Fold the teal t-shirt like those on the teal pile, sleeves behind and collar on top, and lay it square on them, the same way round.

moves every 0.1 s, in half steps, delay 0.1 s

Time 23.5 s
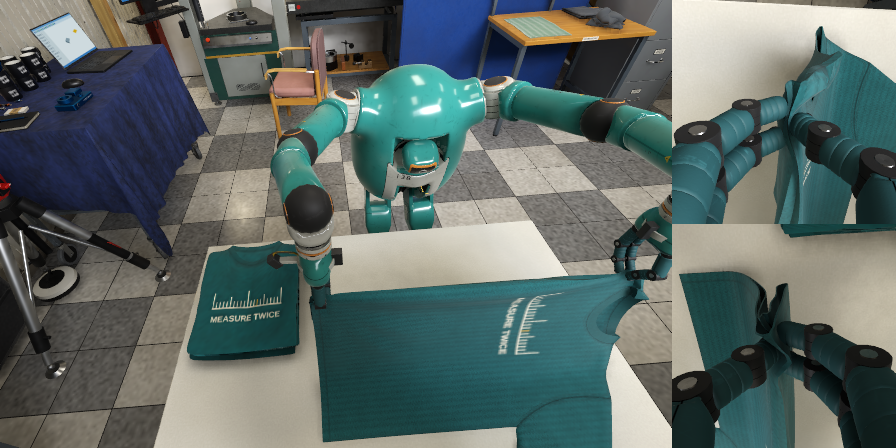C546 R484637338500600500494500600000t500491645i512503646m488503646e472600408 L637637347500600500506500400000t500512646i512495647m488496647e644598419

L500498500
hold
hold
hold
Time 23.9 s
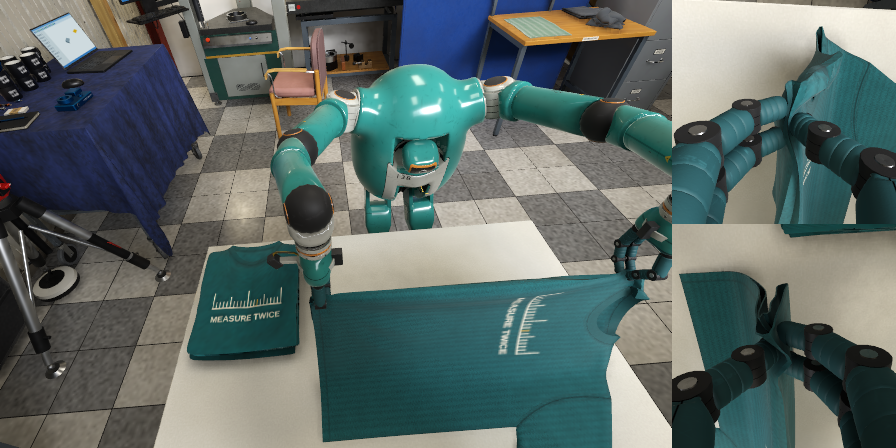C546 R484637338500600500494500600000t500491645i512503646m488503646e472600408 L637637347500600500506500400000t500512646i512495647m488496647e644598419

hold
hold
hold
R499508510 L499508510498498500500
R498516522498500500500 L498518520
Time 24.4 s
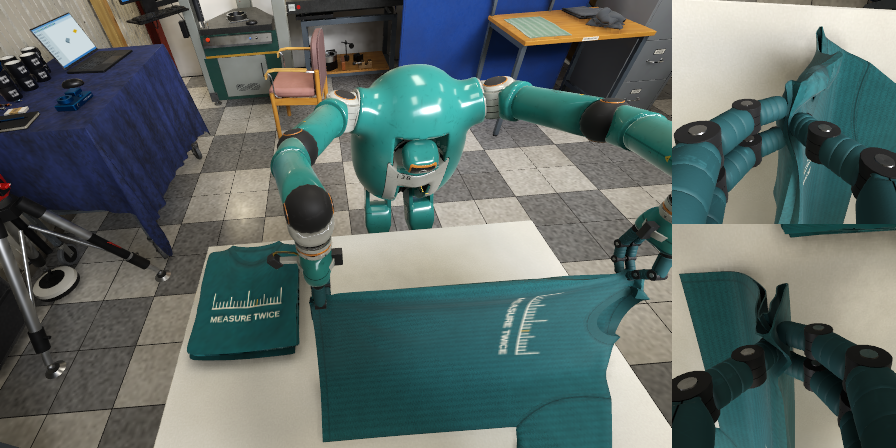C546 R484637338500600500494500600000t500491645i512503646m488503646e472600408 L637637347500600500506500400000t500512646i512495647m488496647e644598419

R498522530 L500524528496500500500
R498524532496500500500 L500524532
R497528534 L499528536496500500500e554506532
R497530538496500498500 L497530538
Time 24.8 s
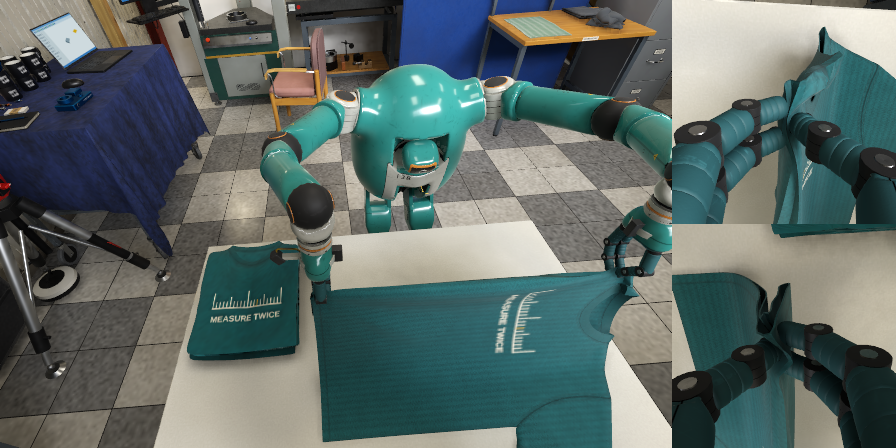C546 R484642344499600497494503600000t500491645i512503646m488503646e457605414 L637642354501600497506497400000t500512646i512495647m488496647e658600426

R497532542496500498500 L499532540496500500500
R495532544496500498500 L497532542496500502500
R497536546496500500500 L499536546496500502500
R497538546496500500500 L498538548496500500500
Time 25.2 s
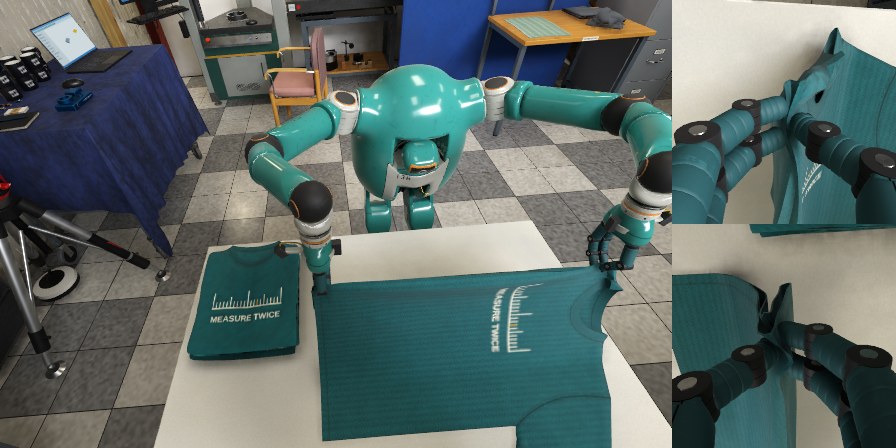C546 R483649353500600494494506600000t500491645i512503646m488503646e446609421 L636649362501600494506494400000t500512646i512495647m488496647e668602433

R496538548496500498500 L498538548496500500500
R496540548496500498500 L496540548496500502500
R496540550496500500500 L496542550496500502500
R496542552496500500500e463498541 L498542552496500500500
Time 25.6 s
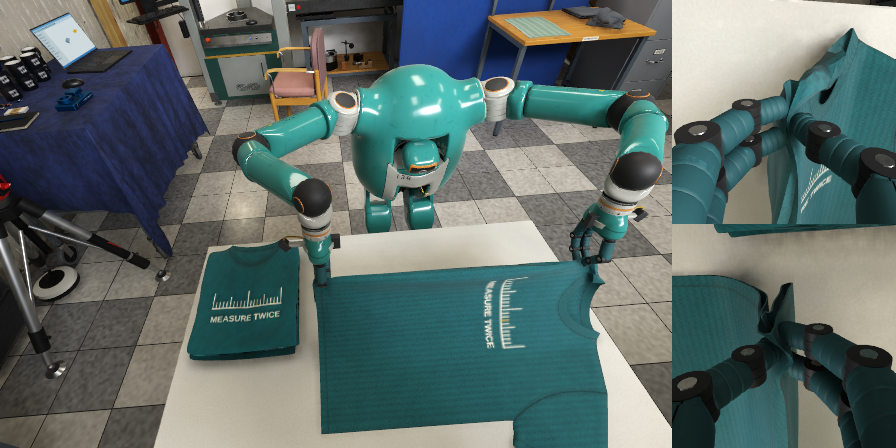C546 R482658363500600490494510599000t500491645i512503646m488503646e437611429 L636658373501600490507490401000t500512646i512495647m488496647e676605441

R496542552496500500500 L498540552494500500500
R494542552496500500500 L496542552494500502500
R494542552496500498500 L496544552496500502500
R496540552494500498500 L496542552496500500500
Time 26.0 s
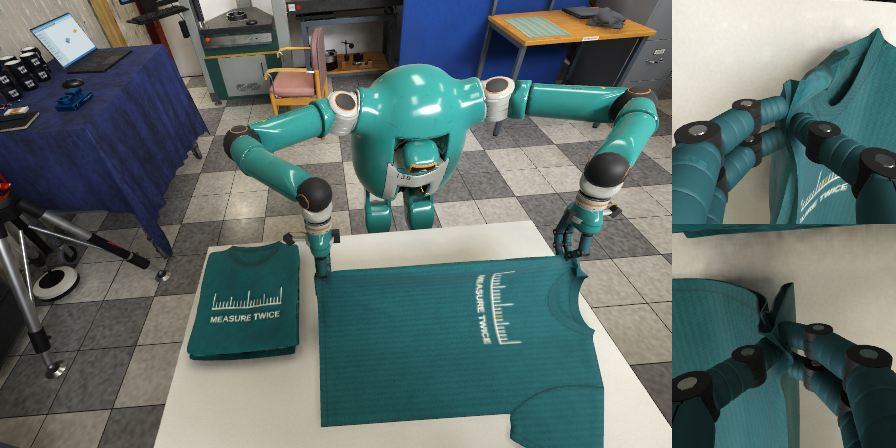C546 R481668374500599487493513599000t500491645i512503646m488503646e430611438 L635668384501599486507486401000t500512646i512495647m488496647e682606450

R496542552494500500500 L498542552496500500500
R496542552496500500500 L498540552494500500500
R496540550496500500500 L496540552494500500500
R496540550496500500500 L496540550496500502500
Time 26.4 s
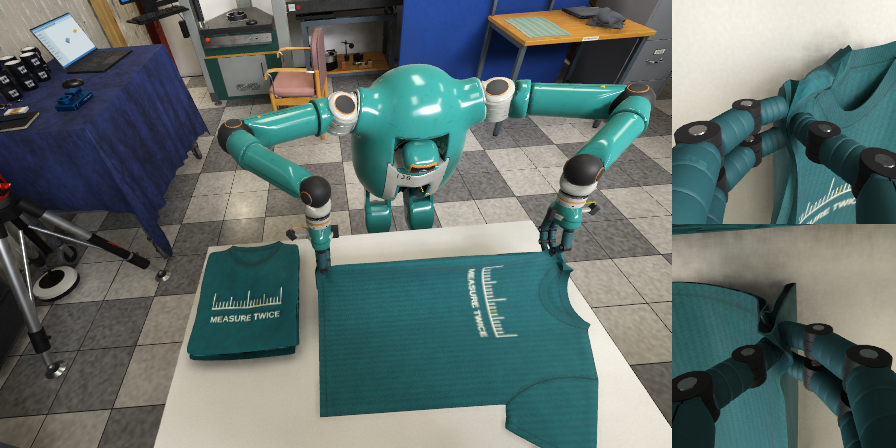C546 R481677385501598482494518598000t500491645i512503646m488503646e425610446 L634677395502598482506482402000t500512646i512495647m488496647e686607457

R496540550496500500500 L496538548496500502500
R496538548496500500500 L499538546496500500500e512498525
R495536544496500500500 L499536544496502500500
R495536542496500500500 L497534544496502500500
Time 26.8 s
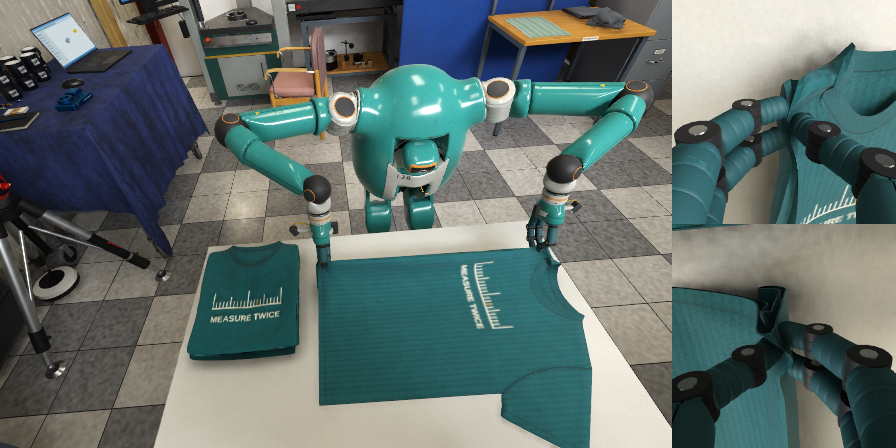C546 R480684395501598479494521598000t500491645i512503646m488503646e422610451 L634685404502598479507479402000t500512646i512495647m488496647e688608461

R497530540496500498500 L497530542496500500500
R499530540496500498500 L497532538496500500500
R497528536496500500500 L497528534496500500500
R498526532 L498526532
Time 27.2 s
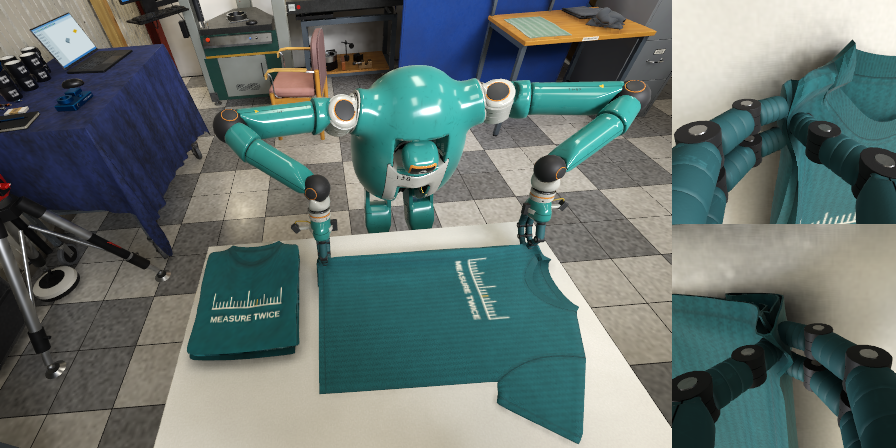C546 R480692404501597476494524597000t500491645i512503646m488503646e420609457 L633693414502597476506476403000t500512646i512495647m488496647e690610466

R498524528498500500500 L498524530498500500500
R498520524 L498520526
R499512516498500500500 L499512514498500502500
L500504504
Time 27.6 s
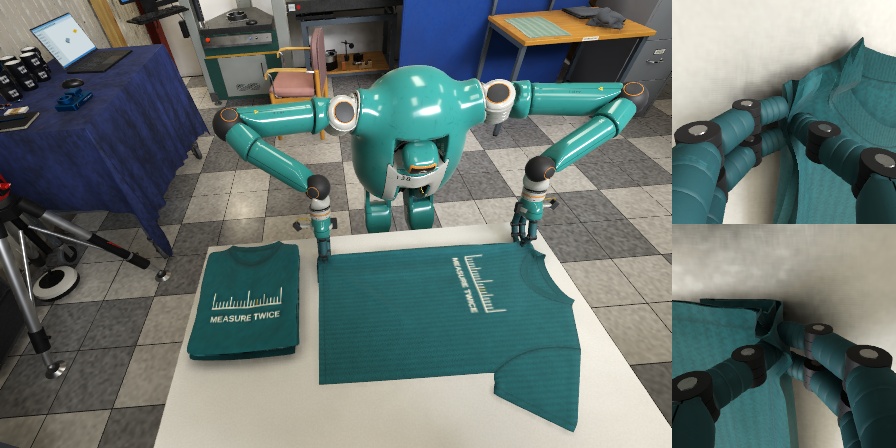C546 R479697410501597474494526596000t500491645i512503646m488503646e419610459 L633697420502597475506474403000t500512646i512495647m488496647e691611467

hold
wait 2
Rt500526484i500482490m500481489 Lt500472484i500521488m500519489
Rt500507494i500501497m500500497 Lt500490493i500502495m500501496
Rt500484500i500522501m500522500 Lt500513499i500480499m500479500
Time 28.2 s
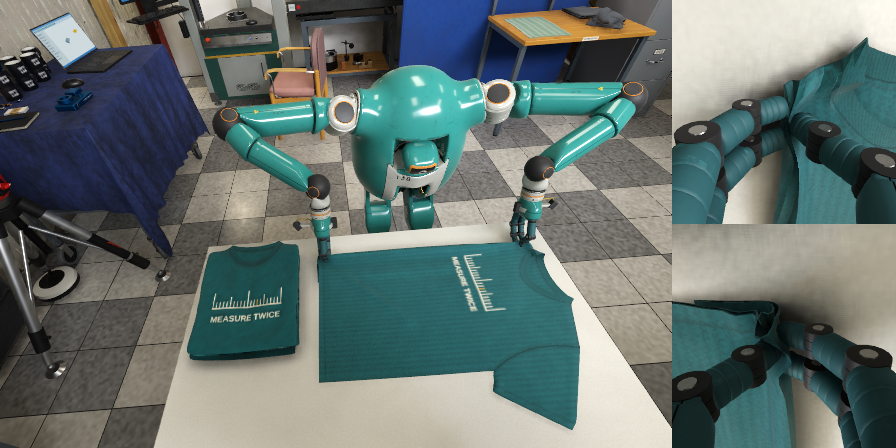C546 R479697410501596474494526596000t500491645i512504646m488504646e419610459 L633698420501597474506474404001t500512645i512494647m488494646e691611468

Rt500475501i500524501m500524501 Lt500522500i500473500m500473500
Rt500474501i500527501m500528500 Lt500525502i500473501m500473501
Rt500486500i500515500m500516500 Lt500513500i500486500m500486500
Rt500496500m500507500 Lt500504500i500496500m500495500
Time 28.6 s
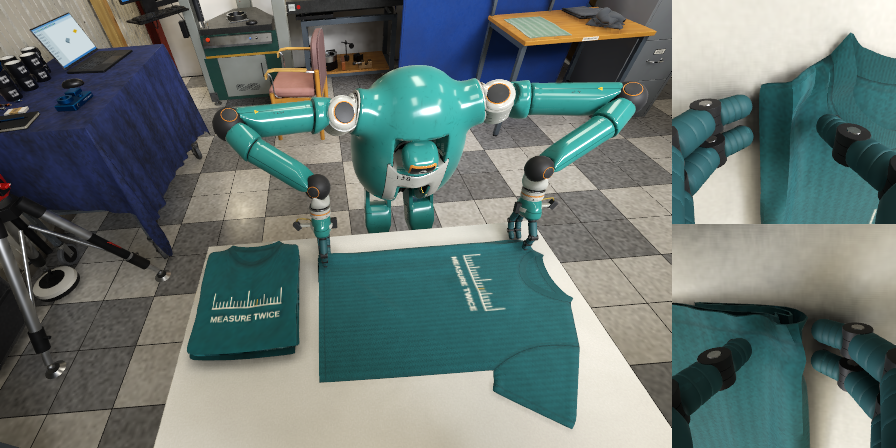C546 R479697410501596474494526596045t500467645i512529647m488529646e419610459 L633698420501597474506474404048t500533646i512468647m488469647e691611468

Ri500502500
R500500500502500500500 L500500500502500500500t500499500
R500498502504500500500 L500498502504500500500
R500498502504500500500 L500498502504500500500
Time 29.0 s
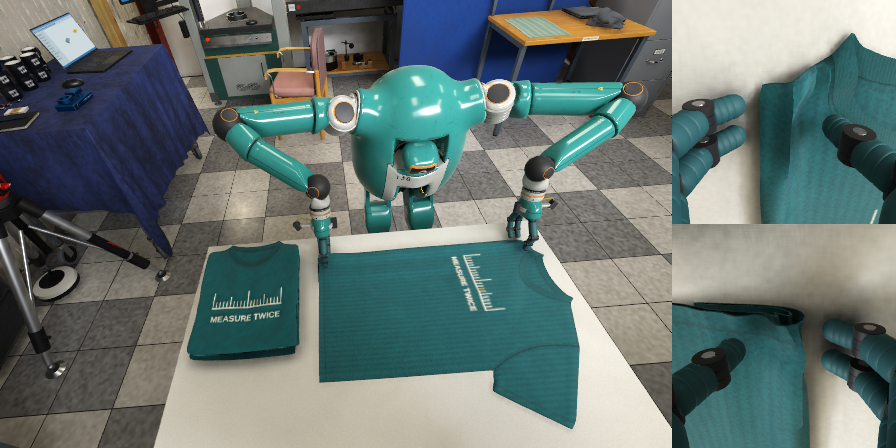C546 R479697410501597475494525597051t500465645i512533646m488533647e419610459 L633698420501597475506475403051t500535645i512467647m488466646e691611468

R500498502504500500500 L500498502504500500500
R500498504506500500500 L500496504504500500500
R500496504 L500496504504500500500
R500494504504500500500 L500494504504500500500
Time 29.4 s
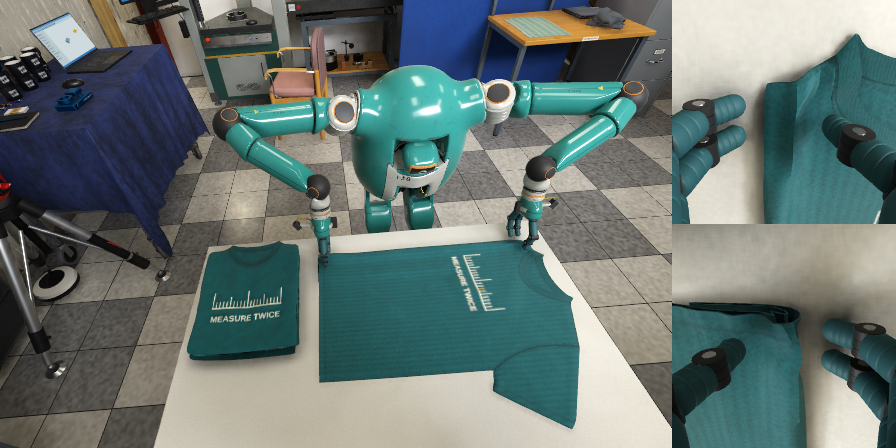C546 R479697411501598478494522597050t500465645i512533646m488533647e420609458 L633697421501598478506478403050t500534645i512467647m488466646e691610467

R500494504506500500500 L500494504504500500500
R498492504 L500492504506500500500
R500490504504500500500 L500490504506500500500
R500486504506500500500 L500486502506500500500
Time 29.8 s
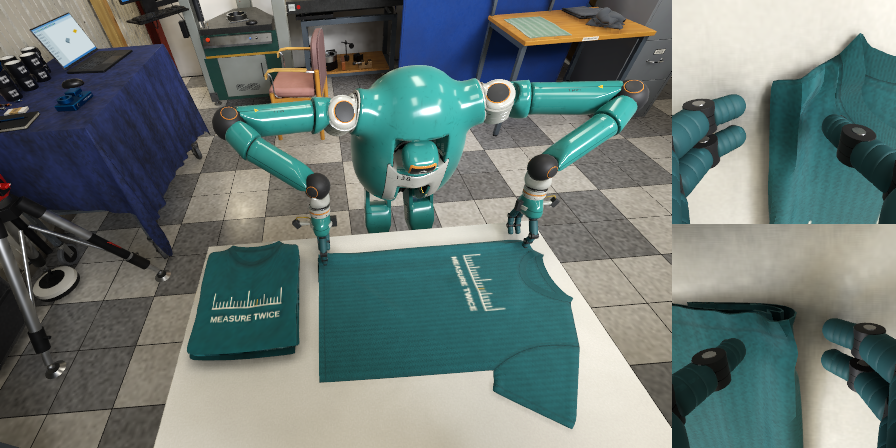C546 R479695412501598481494519598050t500465645i512533646m488533647e420609458 L632695422501598482506482402050t500534645i512467647m488466646e691610467

R500484502508500501500 L500484502508500499500
R500476500508500501500 L500476500508500501500
R500468496510500501500 L500468496508500501500
R501458490510500501500 L503458490510500501500
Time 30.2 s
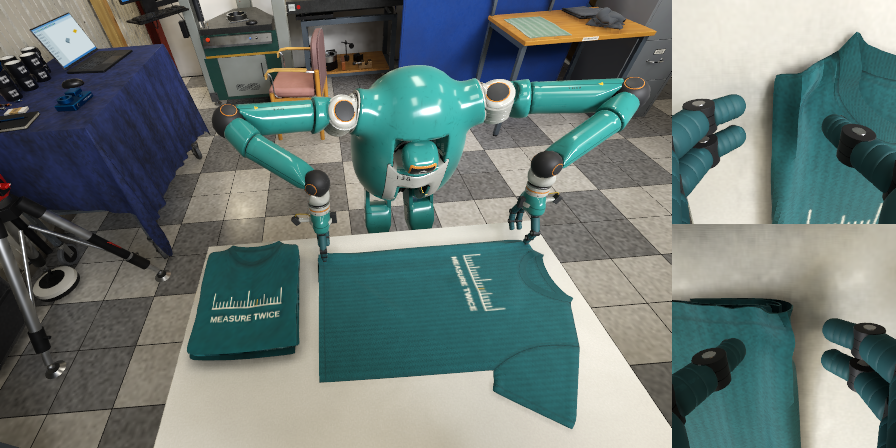C546 R479690412501599488494512599050t500465645i512533646m488533647e420607458 L632690422501599488506488401050t500534645i512467647m488466646e691607468

R501450482510500501500 L501452482510500501500
R502446468510500501500e509490481 L503446466510500501500e491480483
R504444448510500501500 L504444450510500499500
R505450430508500501500 L505448430510500499500
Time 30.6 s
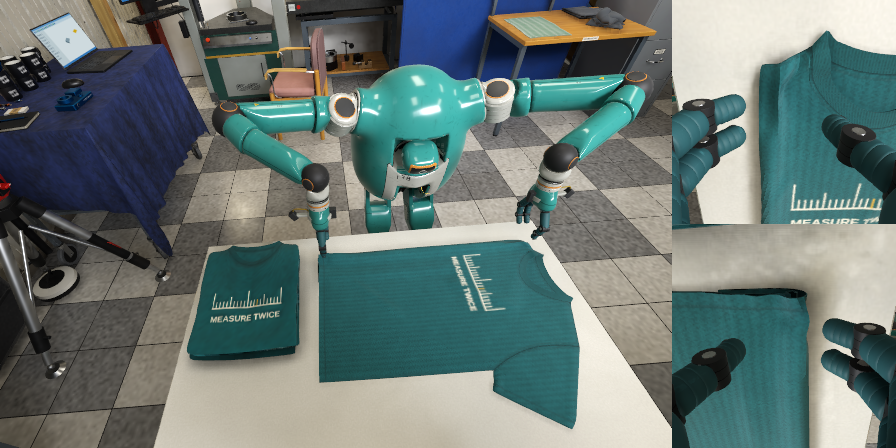C546 R479678406500600495494505600050t500465645i512533646m488533647e422605454 L633678415500600495506495400050t500534645i512467647m488466646e689603464

R506462416510500501500 L504460416510500501500
R505472430508500501500 L503472430506500500500
R503488466 L503488466
hold
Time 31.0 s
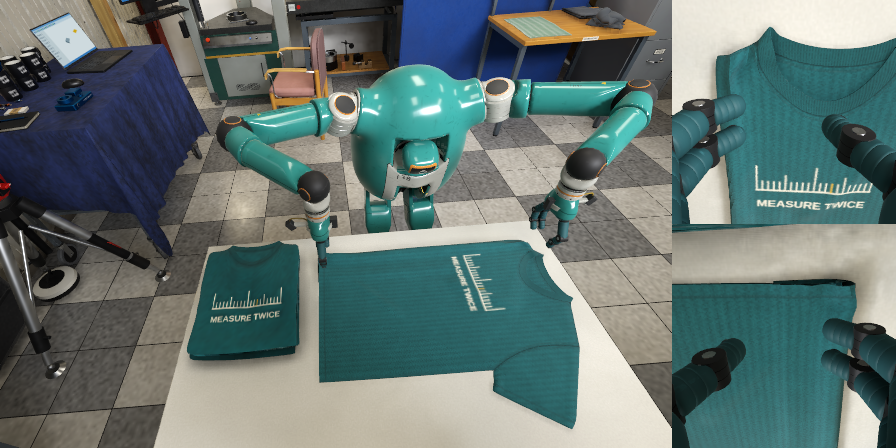C546 R480672392500600501494499600050t500465645i512533646m488533647e426609444 L634672402500600500506500400050t500534645i512467647m488466646e685605455

R500500504 L500500504
hold
hold
hold
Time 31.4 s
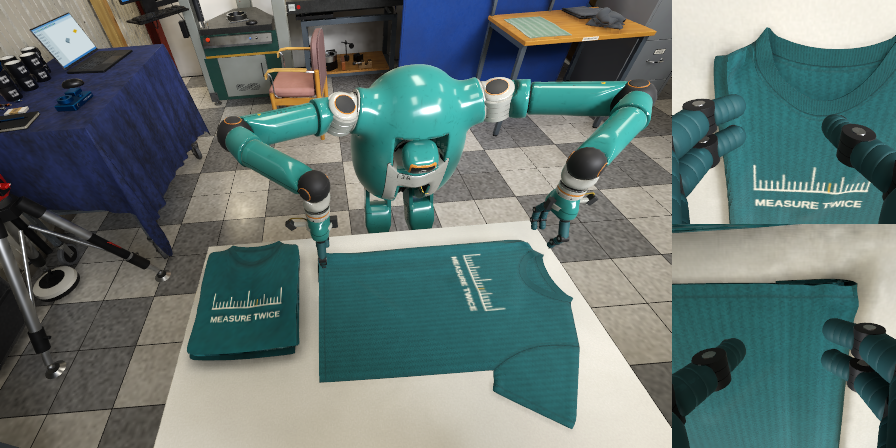C546 R480672393500600500494500600050t500465645i512533646m488533647e426609444 L634672402500600500506500400050t500534645i512467647m488466646e685605455

R498500498 L500500500
L500500498
hold
hold
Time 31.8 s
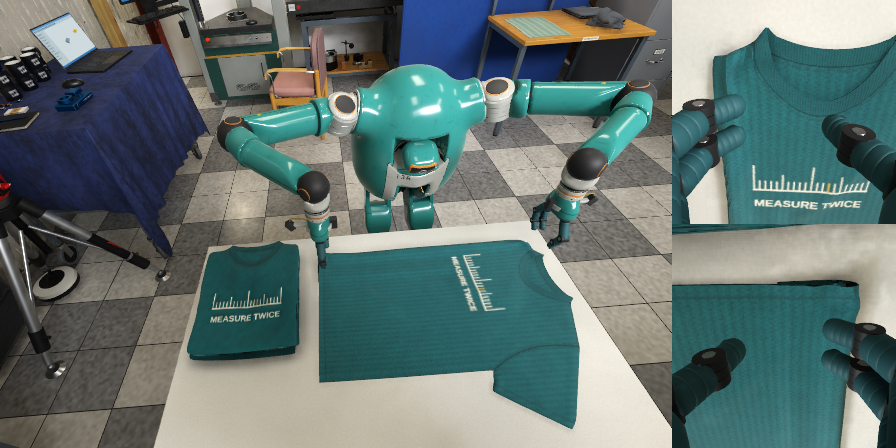C546 R480672392500600500494500600050t500465645i512533646m488533647e426609444 L634672402500600500506500400050t500534645i512467647m488466646e685605455

hold
R501506482 L501506482
R503510462 L503510462
R504514448 L504516448
